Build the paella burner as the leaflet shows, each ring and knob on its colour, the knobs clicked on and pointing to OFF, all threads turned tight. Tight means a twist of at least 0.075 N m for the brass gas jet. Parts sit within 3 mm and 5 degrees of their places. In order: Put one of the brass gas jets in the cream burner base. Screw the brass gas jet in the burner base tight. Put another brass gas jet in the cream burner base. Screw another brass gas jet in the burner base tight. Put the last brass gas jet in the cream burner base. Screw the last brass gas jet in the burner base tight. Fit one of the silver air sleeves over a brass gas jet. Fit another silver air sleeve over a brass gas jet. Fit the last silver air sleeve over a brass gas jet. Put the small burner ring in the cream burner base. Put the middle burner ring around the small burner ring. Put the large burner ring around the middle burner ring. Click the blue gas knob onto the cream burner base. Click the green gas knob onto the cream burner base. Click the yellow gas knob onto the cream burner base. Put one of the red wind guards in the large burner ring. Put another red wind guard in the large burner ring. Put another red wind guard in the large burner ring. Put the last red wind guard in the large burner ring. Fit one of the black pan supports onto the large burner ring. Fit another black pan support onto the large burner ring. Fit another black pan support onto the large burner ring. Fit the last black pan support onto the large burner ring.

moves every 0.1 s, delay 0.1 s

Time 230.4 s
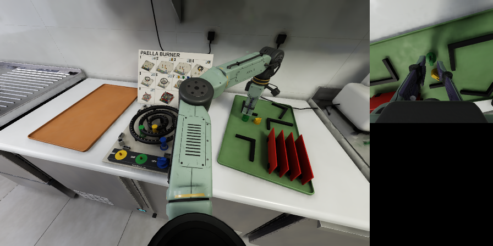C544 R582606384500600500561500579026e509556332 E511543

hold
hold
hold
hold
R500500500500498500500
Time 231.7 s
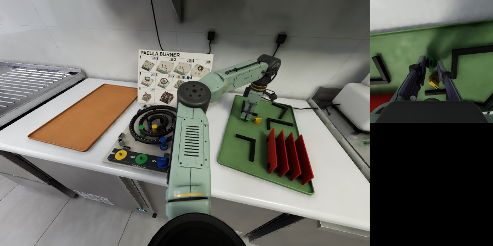C544 R582613384499600501550500587026e507559333 E511543

hold
R500500500
R500500500500500500474
hold
R500500500
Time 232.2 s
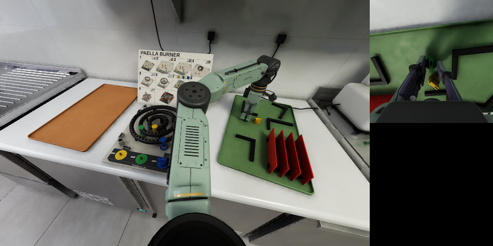C544 R582613384499600501550500587026e507559333 E511543

hold
hold
hold
hold
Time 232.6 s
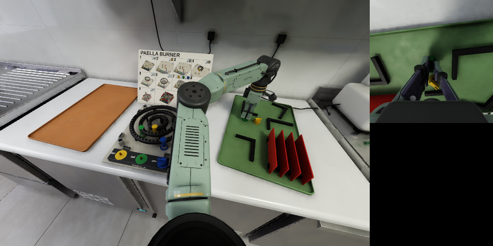C544 R582613384499600501550500587010e507559333 E511543

hold
hold
hold
R496495498
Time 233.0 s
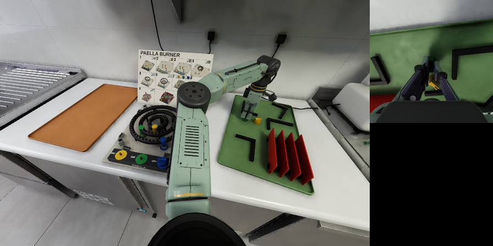C544 R582613384499600501550500587009e507559333 E511543

R491488495500499500500
R479476489499498500500e476482494
R467468482499498500500
R455465476500497500500
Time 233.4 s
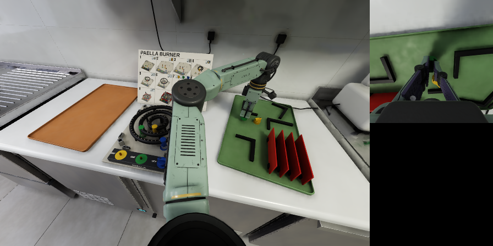C544 R577608381499600501549500587009e502556332 E511543

R447469472499496500500
R443479470499496500500e440484478
R442489469498496500500e442488475
R442495469498496501500e444493472
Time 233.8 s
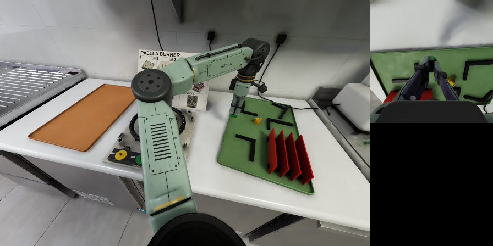C544 R556596370500600502544498590009e478547325 E511543

R442498469498496501500e446497469
R442500469499496500500e446500464
R442500469499496500500e448502460
R442500469499496501500e453504458
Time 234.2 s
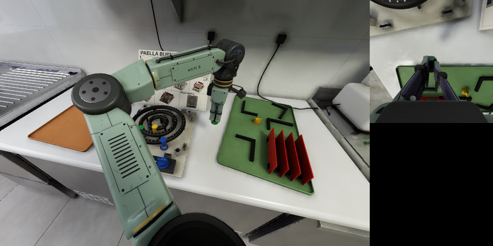C544 R531594357500600501539499592009e454545312 E511543

R443500470499496501500e457505455
R442500469499496500500e459507450
R442500469499496500500
R443500470499496501500
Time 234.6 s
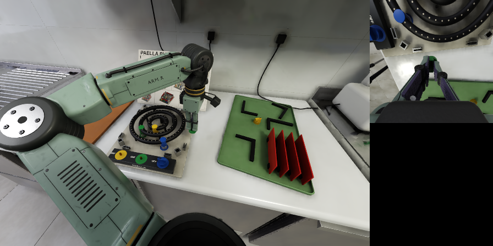C544 R506594344500600501533499594009e434547292 E511543

R443501470498496501500
R442503469498496500500e476515443
R444505470499496500500e483506438
R448506472500496501500e490499438
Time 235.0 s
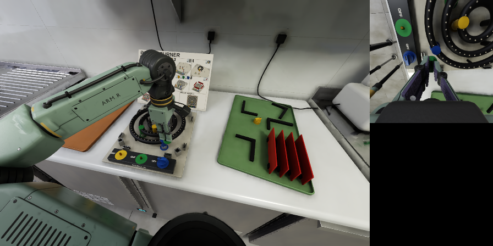C544 R482595332500600500528500596009e421554268 E511543

R456506476500497501500e494504450
R469505484499498500500e496508468
R480503491e498505481
R491501496499499501500e500500493
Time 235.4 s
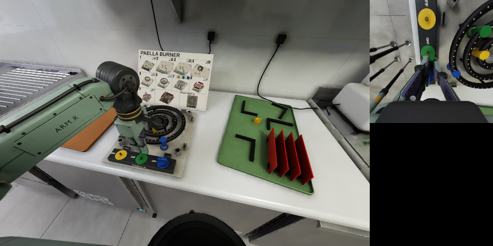C544 R463597322500600500523499597009e417556246 E511543

hold
hold
hold
hold
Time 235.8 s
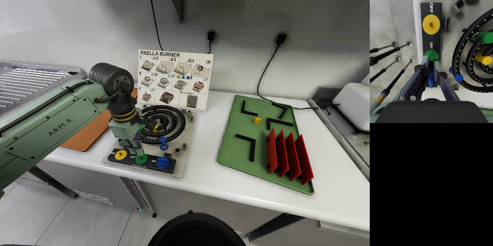C544 R461598321500600500522500597009e417556245 E511543

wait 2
R499503500501500500500
R498507500
R499510499
R500512499
R499512500
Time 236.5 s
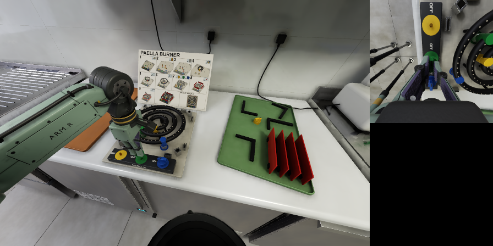C544 R460600321500600500522500597009e416558244 E511543

R499510500
R500507500
R500504500
R500502500
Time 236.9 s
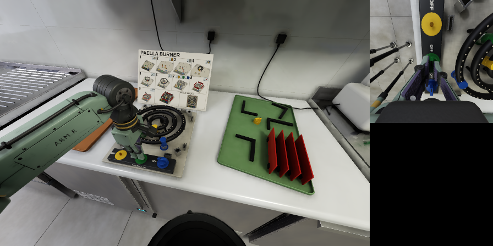C544 R460604321500600501522500597009e416560244 E511543

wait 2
R500502500
R500505500
R500507500
R500508500
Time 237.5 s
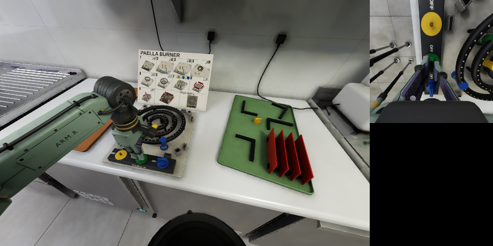C544 R460605321499600501522499597009e416561244 E511543

R500505500
R500501500
R500499500
R500497500
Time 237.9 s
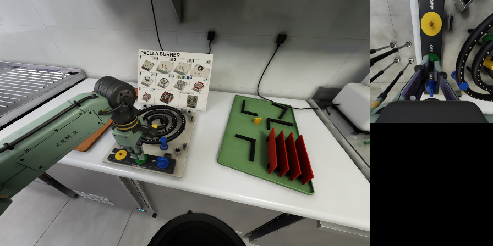C544 R460605321499600501522500597009e416561244 E511543

R500496500
hold
hold
R500497500
R500499500500500500513
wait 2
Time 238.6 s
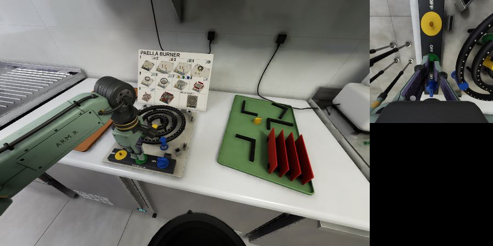C544 R460605321500600501522500597011e416561244 E511543

hold
hold
hold
R500496500
R500491500
